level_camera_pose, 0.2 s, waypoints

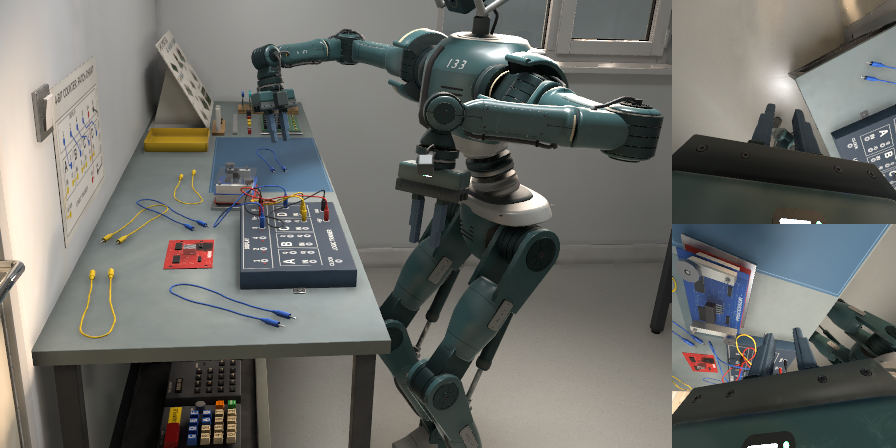R -130 469 1828, 20 94 -27, 79 1 61, 26. L 164 443 1093, -8 99 -13, -84 1 55, 26. Base. Camera 628, 1 36 93, 100 -4 0
R468617707520594473579501561026 L541611523492599487416501555026 B500500500

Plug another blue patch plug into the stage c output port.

R463619723524589460586500552026
